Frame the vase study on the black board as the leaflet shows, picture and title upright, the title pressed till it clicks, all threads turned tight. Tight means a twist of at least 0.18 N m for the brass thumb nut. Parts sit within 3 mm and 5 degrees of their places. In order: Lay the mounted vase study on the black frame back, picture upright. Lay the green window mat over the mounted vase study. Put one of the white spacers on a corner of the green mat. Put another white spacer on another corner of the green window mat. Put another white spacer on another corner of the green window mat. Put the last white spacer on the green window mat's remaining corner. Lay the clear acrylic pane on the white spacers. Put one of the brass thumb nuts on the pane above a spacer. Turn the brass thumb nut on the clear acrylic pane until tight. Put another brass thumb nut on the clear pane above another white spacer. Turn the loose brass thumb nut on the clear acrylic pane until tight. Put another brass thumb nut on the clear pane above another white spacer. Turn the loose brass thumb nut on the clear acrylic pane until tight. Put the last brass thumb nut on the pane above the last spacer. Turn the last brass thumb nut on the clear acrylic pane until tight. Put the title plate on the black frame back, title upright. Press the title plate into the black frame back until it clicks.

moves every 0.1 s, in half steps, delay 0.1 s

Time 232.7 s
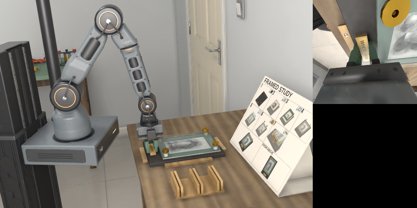C519 R482676608500600500599500517021e455545606

hold
hold
R500504500500500500510
R500504500500500500507
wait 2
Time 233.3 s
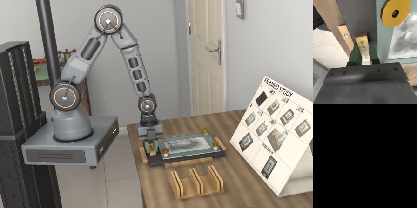C519 R482676608500600500599500517029e455545606

hold
hold
R500496500
R500484500
R499476498
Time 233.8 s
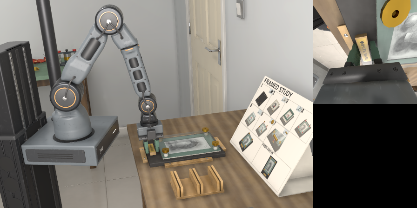C519 R482675608500600500599500517028e454544606

R499478498
R500486500
R500494500
hold
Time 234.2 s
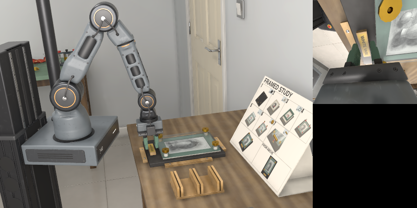C519 R482671608500600500599500517028e451542606

hold
R500500500497500499472
hold
R500500500500500500500
